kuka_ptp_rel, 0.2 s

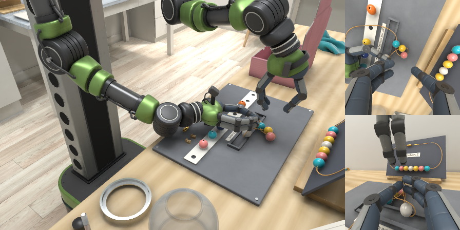R joints -13 3 69 106 -49 -24, 633 6 66, 94 34 0, 34 -94 0, 0, tips 0 -7 146, 12 8 147, -12 7 147. L joints -22 32 75 -23 -74 -144, 679 26 120, 0 0 -100, 97 24 0, 34, tips 0 26 146, 12 -24 146, -12 -25 147. Torso joints 648. Base. Camera 824 -615 523, -49 65 -59, 80 60 0

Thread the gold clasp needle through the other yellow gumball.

R: PTP_REL {A1 -0.02, A2 -0.43, A3 1.38, A4 -0.79, A5 0.28, A6 1.19}
L: PTP_REL {A1 3.15, A2 -0.07, A3 1.50, A4 -0.14, A5 -1.69, A6 0.14}
L: GRIP(33.8)
